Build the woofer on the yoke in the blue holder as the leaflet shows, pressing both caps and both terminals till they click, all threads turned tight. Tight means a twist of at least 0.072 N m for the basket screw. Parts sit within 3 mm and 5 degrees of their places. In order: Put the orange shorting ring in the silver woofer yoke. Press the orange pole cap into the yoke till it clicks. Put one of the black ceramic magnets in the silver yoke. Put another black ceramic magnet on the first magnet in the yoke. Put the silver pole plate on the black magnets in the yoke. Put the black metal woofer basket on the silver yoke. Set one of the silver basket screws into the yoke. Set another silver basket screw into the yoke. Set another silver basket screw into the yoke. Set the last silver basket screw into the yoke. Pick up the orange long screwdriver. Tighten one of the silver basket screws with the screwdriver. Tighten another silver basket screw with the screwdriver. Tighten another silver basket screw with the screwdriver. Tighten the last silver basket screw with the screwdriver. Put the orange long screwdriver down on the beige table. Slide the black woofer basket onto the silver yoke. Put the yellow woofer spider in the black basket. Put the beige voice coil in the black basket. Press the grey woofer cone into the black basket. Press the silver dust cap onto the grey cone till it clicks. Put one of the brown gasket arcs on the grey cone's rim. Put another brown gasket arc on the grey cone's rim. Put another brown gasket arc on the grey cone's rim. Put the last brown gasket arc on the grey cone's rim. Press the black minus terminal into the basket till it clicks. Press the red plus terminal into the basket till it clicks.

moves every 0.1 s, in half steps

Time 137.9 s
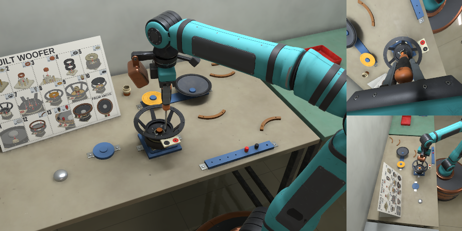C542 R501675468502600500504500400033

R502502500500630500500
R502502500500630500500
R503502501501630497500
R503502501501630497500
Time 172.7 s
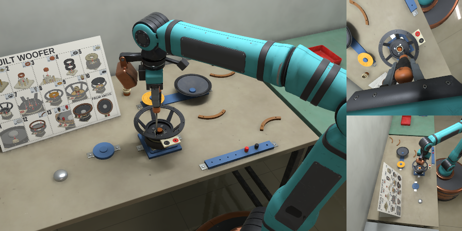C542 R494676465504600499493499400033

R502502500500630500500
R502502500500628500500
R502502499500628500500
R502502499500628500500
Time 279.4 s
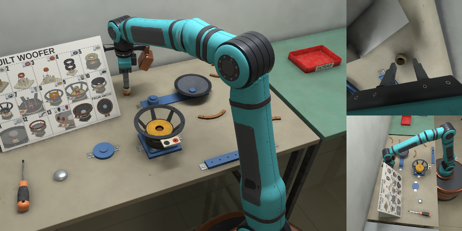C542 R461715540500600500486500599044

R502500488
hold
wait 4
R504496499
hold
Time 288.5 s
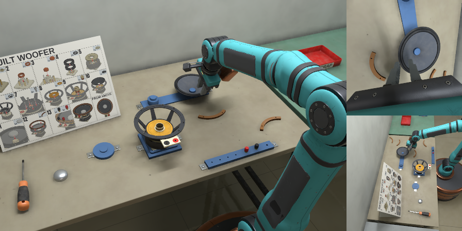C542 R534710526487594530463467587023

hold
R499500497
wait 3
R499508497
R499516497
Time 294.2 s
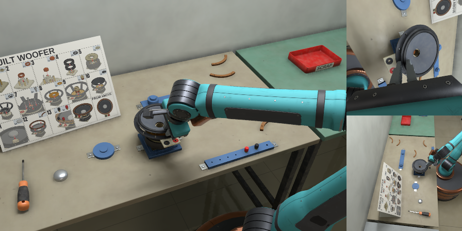C542 R503697455481589542465454581012

R500504500502500501500
hold
R501500498
R500502500
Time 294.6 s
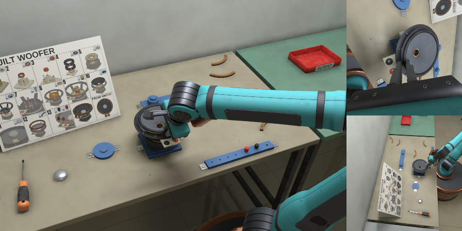C542 R503697455480588543466453581012

hold
R501502498
hold
hold
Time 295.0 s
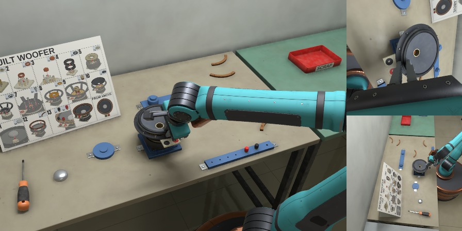C542 R503698455480588543466453581012

hold
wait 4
R498500499502500501510
R498500499502500501507
hold
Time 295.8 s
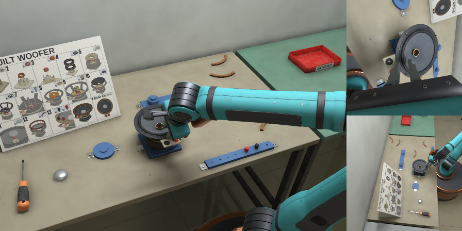C542 R503698455480588543466452581022

hold
R502498496
R502492494
R503484493
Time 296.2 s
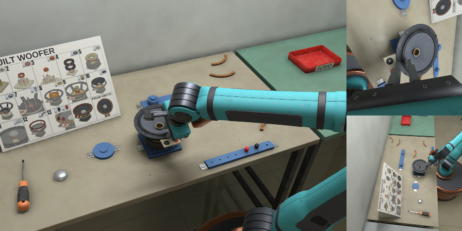C542 R503697455480588543466452581019

R504480491
R503484493
hold
hold
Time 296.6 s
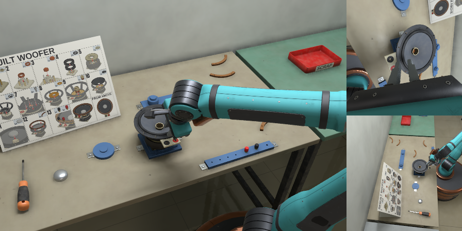C542 R504695454480588544466452581019

hold
R495484496498500499500
R483470493496500498500
R448470484491500496500
R407484478486500492503
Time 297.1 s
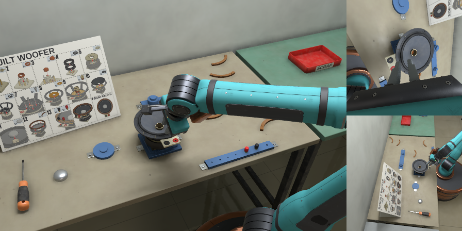C542 R501691452481589541465454582019

R378506470482500490500
R366522467480500491511
R367530465480500491500
R367534465480500491515
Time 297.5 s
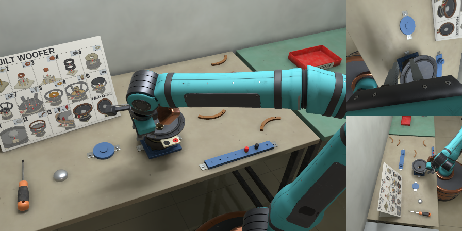C542 R480693448486594532463465586030

R367534465480500491500
R369536466478500491509
R369534466477500492500
R369536466477500492508
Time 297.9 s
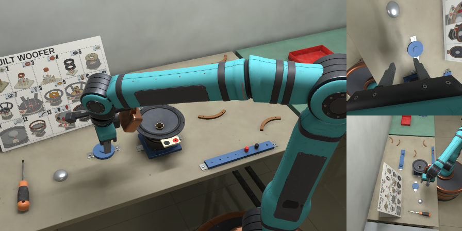C542 R453701441493598518462481590048

R369538466479500493500
R373544468480500491503
R385556469482500492500
R402566474483500495500
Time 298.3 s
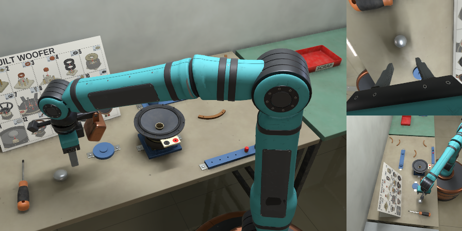C542 R429709435499600505461495592059

R438562482
R471550492
R493526497
hold
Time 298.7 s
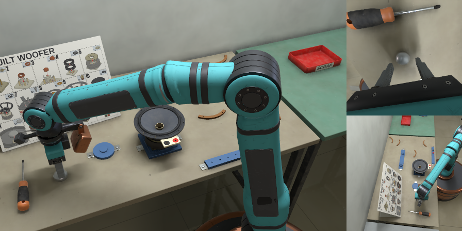C542 R420719433500600500461500592059

hold
R503498499
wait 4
R504496500
hold
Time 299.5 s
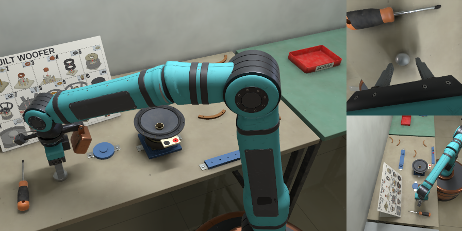C542 R420720433500600500461500592059

hold
hold
R498508495
R498520490498498499500
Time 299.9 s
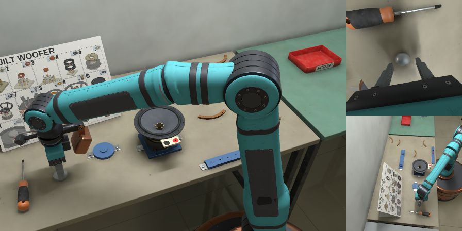C542 R420720432500600500461500592059

R498530490
R501532494
R501520498
R501508498502500501460
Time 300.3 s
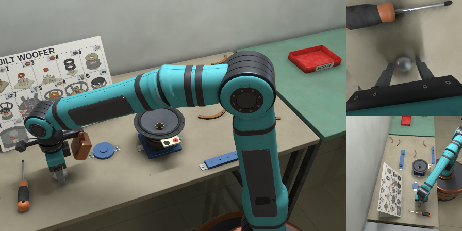C542 R420726432500600499460501592059

R503500499500500500460
R503498499500500500460
R503498499500500500460
R503494499500500500490
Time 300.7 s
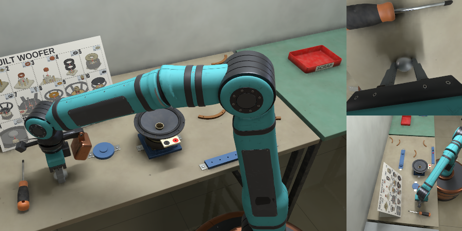C542 R420726431500600500460500592042

R504478500500500500490
R511458505500500500490
R540436519
R574424536
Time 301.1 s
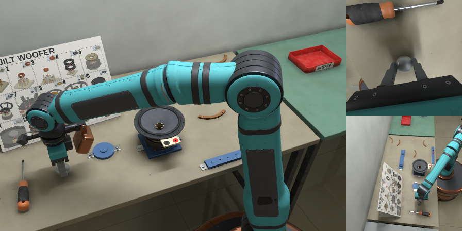C542 R424718434501600500460501592042

R604424552
R617432557
R624442561
R626446561
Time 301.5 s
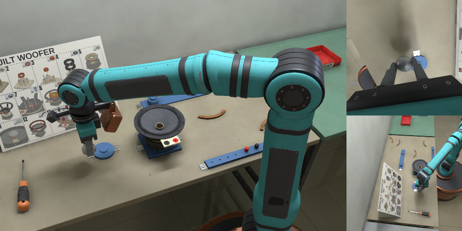C542 R445706445500600499460501592042

R628448562
R629448565
R629446565
R629448565
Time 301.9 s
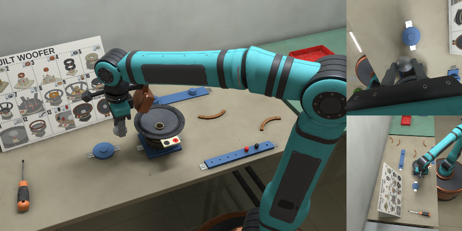C542 R469697457500600499460501592042

R629454565
R628470562
R617508557
R597544547
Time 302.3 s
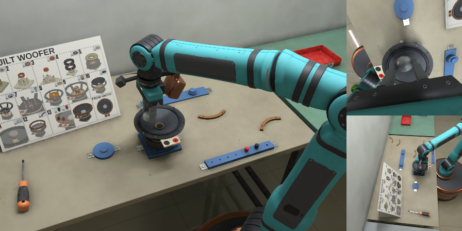C542 R491694468499600499460501592042

R563562532
R529558513
R507536503
R501514498
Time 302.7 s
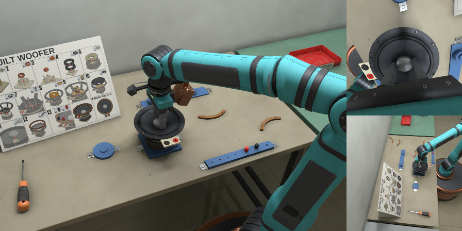C542 R496703471500600500460501592042

hold
hold
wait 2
R501504498
R501508498502502501500
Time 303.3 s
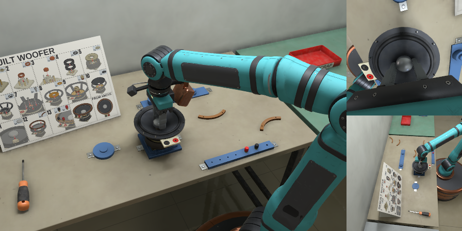C542 R496704471500600500460501592042

R501508498
hold
hold
R500498500499500502510
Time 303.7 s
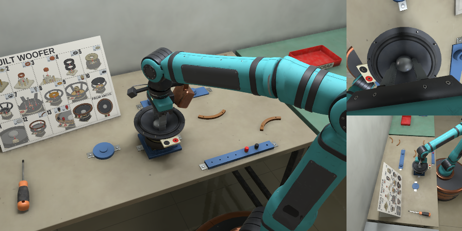C542 R496705471500600500461500592042

R500498500499500502505
R501498498500500500500
R501498498
R503488499
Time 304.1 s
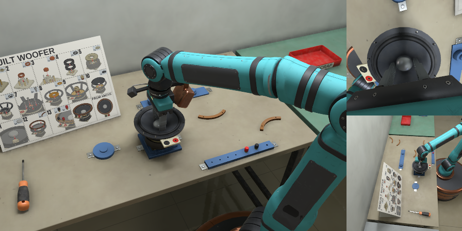C542 R496705471500600500461500592047

R503480499
R503476499
R501482498
R501490498
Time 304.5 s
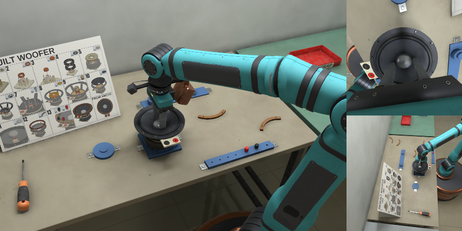C542 R496701471500600500461500592047

hold
hold
R503498499500500500460
R503498499500500500460
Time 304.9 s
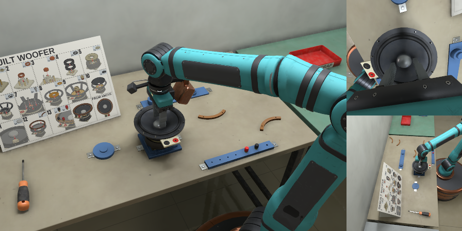C542 R496701471500600500461500592035

R501498498500500500460
R501498498500500500476
hold
R503500499
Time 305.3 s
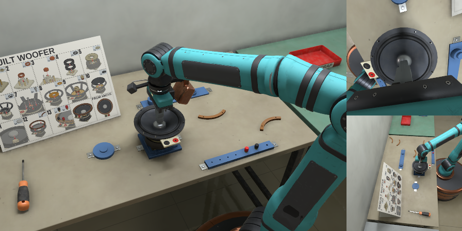C542 R496701471500600500461500592000

R501506498
R501510498
R501512498
R503512499
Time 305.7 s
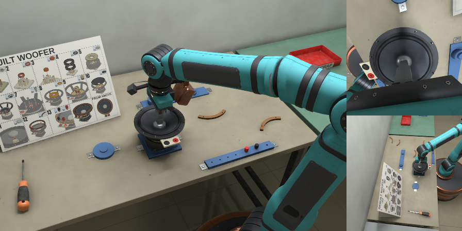C542 R496702471500600500461500592000

R503514499
R501512498
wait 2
R501498498
R503480499
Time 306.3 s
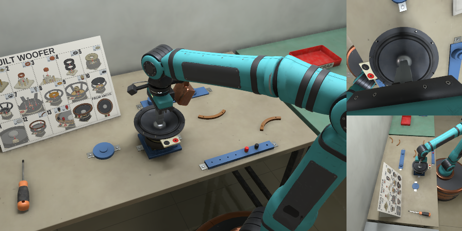C542 R496702471500600500461500592000

R515452506
R533432519
R563450542
R589486562500502500510
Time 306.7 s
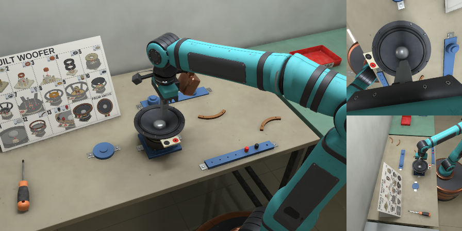C542 R502693474500600500461500592000

R605518571500504500508
R610536573500504500505
R610544574501504498500
R608548574503504499510
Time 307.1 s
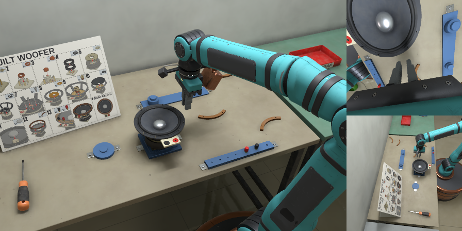C542 R521699488499600499463501593014

R607554573
R603558571
R595568565501502496500
R582574555
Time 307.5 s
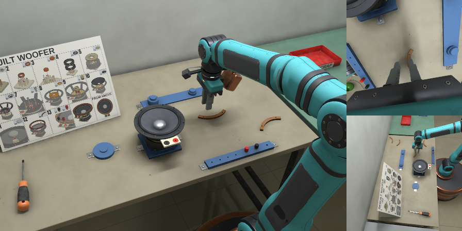C542 R538708500499600499464500593024

R555568536501502498500
R528552517503502499503
R509530504
hold
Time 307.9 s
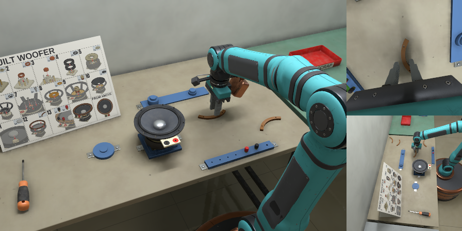C542 R547720506499600500465500594027

hold
hold
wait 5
R499500497
hold
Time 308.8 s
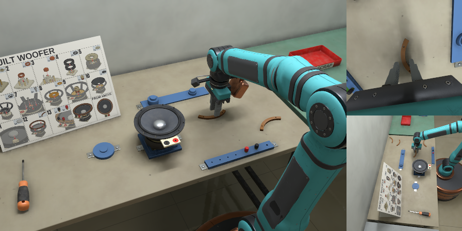C542 R547721506500600500465500594027

hold
hold
R501508498
R501518498
R501526498
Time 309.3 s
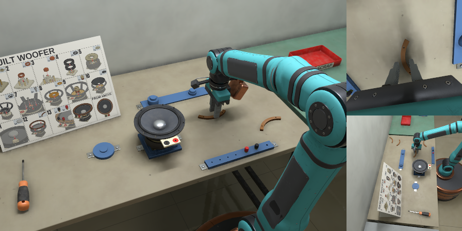C542 R547723506500600500465500594027

R501524496500498500500
R501516498
R501506498500500500473
hold
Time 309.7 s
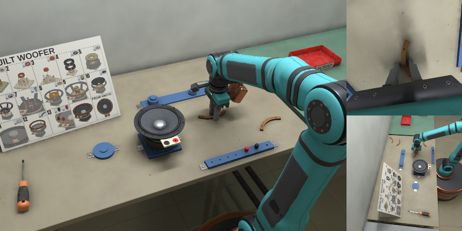C542 R547726506500600500465500594025

hold
hold
R501494498
R501482498
R499462497
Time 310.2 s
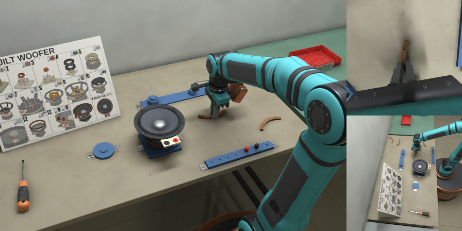C542 R547725506500600500465500594010

R495430492
R485404482500498500500
R472392462
R455396443
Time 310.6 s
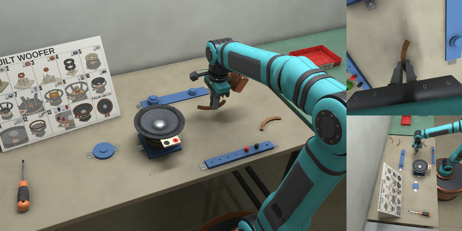C542 R544710503500600500464500593010

R439412423
R429428411497498501500
R424446402497496501500
R421456399
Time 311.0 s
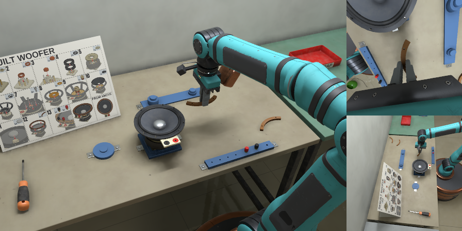C542 R532696487501600500464500593010

R418462397499496502500
R417464396
R417470395
R418480395497498501500
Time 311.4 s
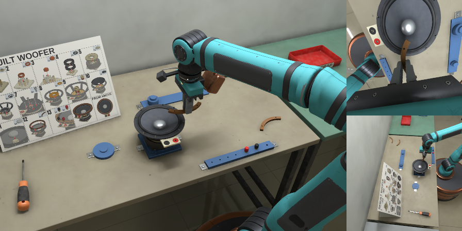C542 R517689469501600501462499593010

R424506402497496501500
R435532417
R458546445
R481544474
